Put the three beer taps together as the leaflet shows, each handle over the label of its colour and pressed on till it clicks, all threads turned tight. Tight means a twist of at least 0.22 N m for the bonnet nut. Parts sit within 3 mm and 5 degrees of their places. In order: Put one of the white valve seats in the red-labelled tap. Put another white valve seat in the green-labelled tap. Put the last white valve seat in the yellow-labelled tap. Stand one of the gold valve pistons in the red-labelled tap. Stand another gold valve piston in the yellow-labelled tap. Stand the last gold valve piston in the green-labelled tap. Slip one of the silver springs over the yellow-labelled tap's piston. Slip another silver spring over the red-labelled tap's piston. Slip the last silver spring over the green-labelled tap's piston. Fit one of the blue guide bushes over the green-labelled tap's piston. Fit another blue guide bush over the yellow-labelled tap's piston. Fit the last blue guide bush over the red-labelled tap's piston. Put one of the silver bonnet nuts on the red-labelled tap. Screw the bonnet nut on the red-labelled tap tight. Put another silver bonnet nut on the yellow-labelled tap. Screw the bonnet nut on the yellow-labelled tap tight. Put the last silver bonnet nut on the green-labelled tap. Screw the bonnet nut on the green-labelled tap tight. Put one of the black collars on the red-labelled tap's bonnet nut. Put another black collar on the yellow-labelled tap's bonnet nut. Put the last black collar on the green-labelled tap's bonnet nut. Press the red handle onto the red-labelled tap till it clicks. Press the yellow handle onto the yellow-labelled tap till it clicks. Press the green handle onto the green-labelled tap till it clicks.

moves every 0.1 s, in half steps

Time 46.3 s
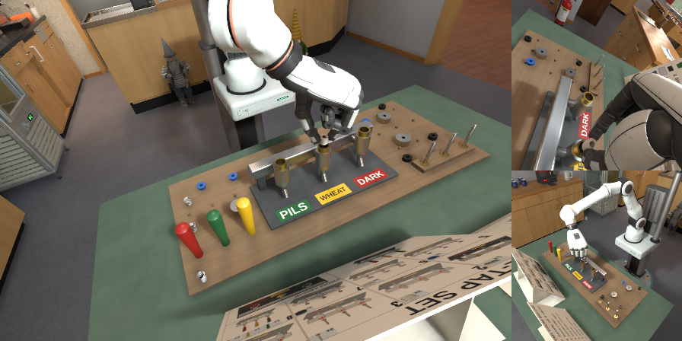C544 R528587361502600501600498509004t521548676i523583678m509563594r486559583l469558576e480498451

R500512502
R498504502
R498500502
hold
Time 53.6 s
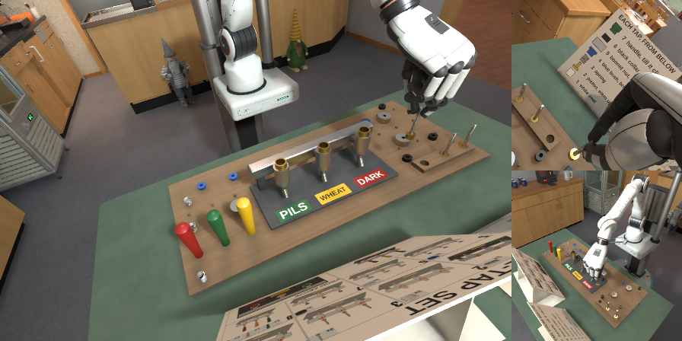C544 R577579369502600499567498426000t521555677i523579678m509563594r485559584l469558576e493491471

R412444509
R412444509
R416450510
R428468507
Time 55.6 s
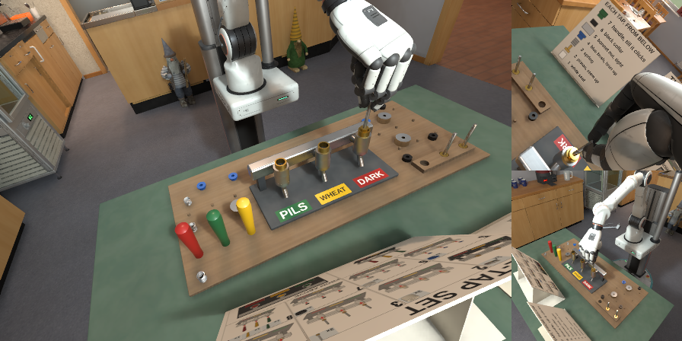C544 R553575371501600500568499426000t521555677i523579678m509563594r485559584l469558576e482486482

hold
R498506500
R498518500
R497530503
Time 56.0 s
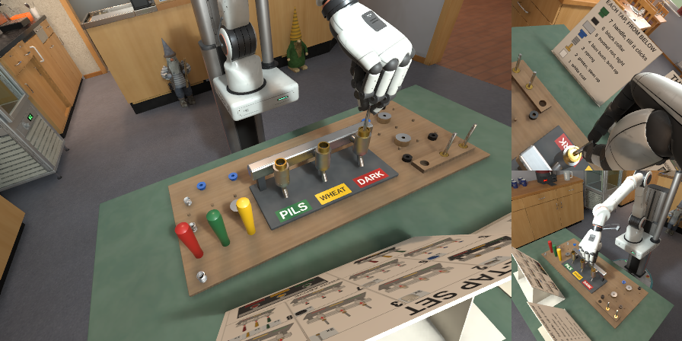C544 R553578371500600500568500426000t521555677i523579678m509563594r485559584l469558576e482486481

R497534503
R498526502
R498514500t501505499i501496499r500500499
R498504502t500502500i500499500r500500499
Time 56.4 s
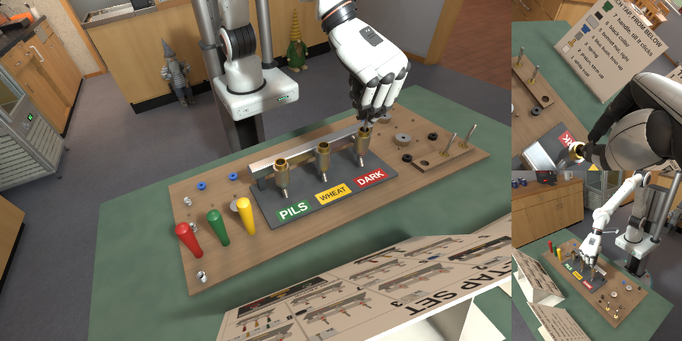C544 R553583371500600500568500426000t521555677i523580678m509563594r486559584l469558576e483486480

Rt500499500i500501500r500500501
Rr500500501
R498498500t500498500i500502500
Rt500498500i499503500
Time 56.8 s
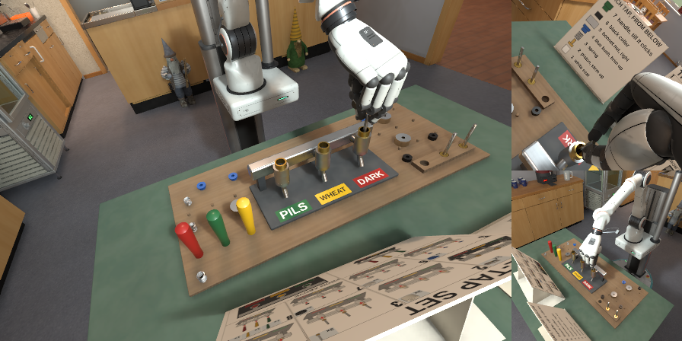C544 R553583371500600500568499426000t521553677i523581678m509563594r486559585l469558576e482486480

Rt500494500i499505500m500500502r500500501l500499501
Rt500495500i499503500m500500503r500498504l501498504
Rr500497505l501498504
Ri500501500m500500503r500498504l501498504
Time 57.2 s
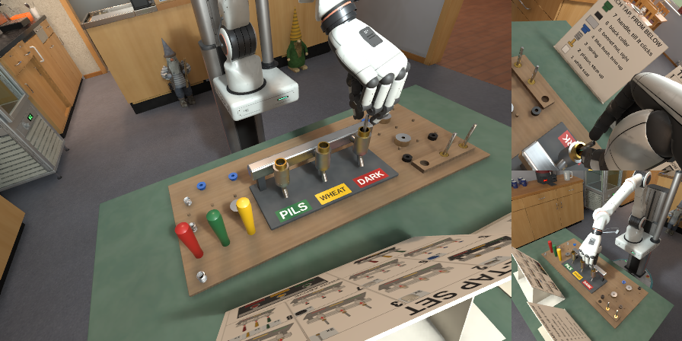C544 R553583371501600500567499426005t521547677i522585678m509563597r486556589l470556580e483486480

Rm499500503r500500503l501499503
Rm499500503r500500503
Rm500500503l500500502
Rm500500503r500501502l500500502
Rm500500503r500501502
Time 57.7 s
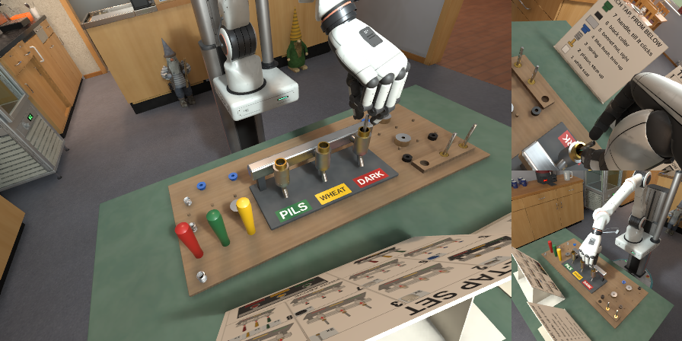C544 R553583371501600500567499426005t521547677i522585678m509562601r486556593l470555583e483486480

R498496500m500500503l500501502
R498488500m500500503
R500478502
R511466504
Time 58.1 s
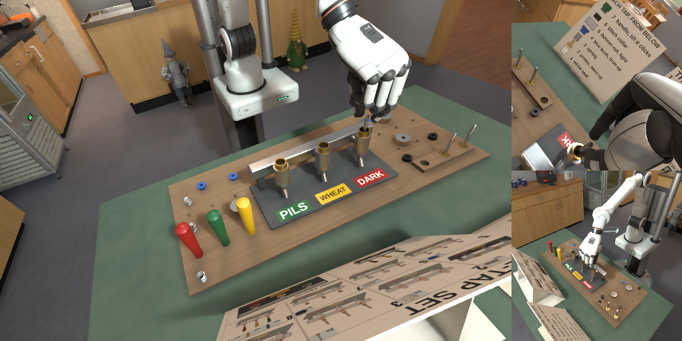C544 R554581371501600500567499426005t521547677i522585678m509562605r486557594l469556585e482486480

R526462505
R554484503
R575514504
R585532506
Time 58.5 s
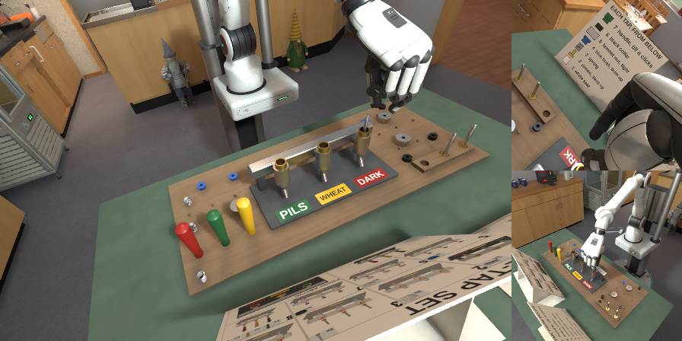C544 R564578372500600500567500426005t521547677i522585678m509562605r486557594l469556585e486487478

R585534506
R585534504
R585536506
R583536507
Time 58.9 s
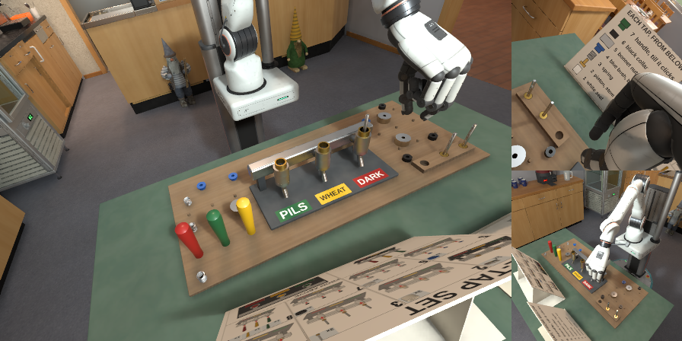C544 R583586373500600501567501426005t521547677i522585678m509562605r486557594l469556585e495491470

R583536507
R581534505
R575532504
R562526505
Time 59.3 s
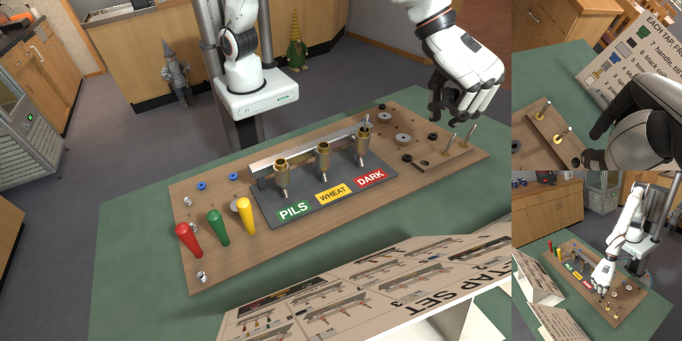C544 R601593374500600501568501426005t521547677i522585678m509562605r486557594l469556585e506497464

R550520504
R531512503
R516506501
R506502501
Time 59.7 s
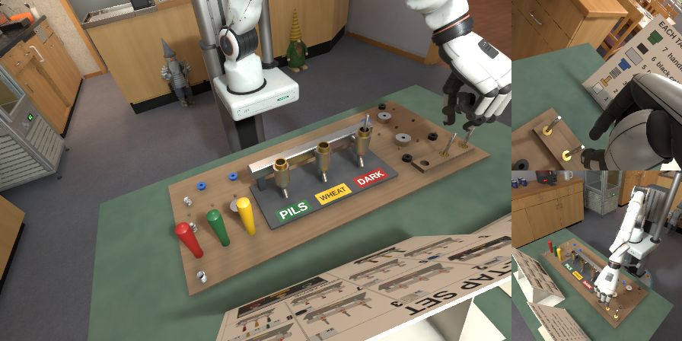C544 R609597374500600500567500426005t521547677i522585678m509562605r486557594l469556585e511501462

hold
hold
R496496501
hold
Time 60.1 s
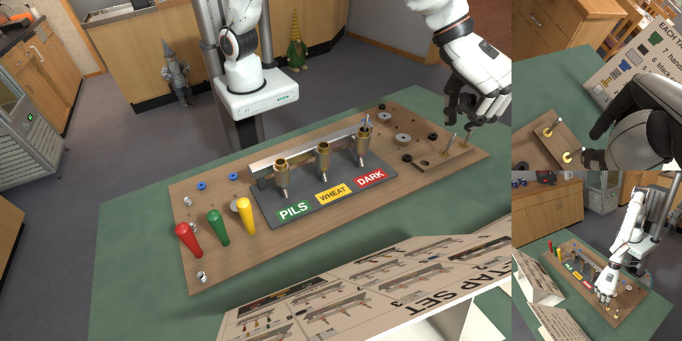C544 R610597374501600500568500426005t521547677i522585678m509562605r486557594l469556585e511501462

hold
R498508500
R498518500
R497530503
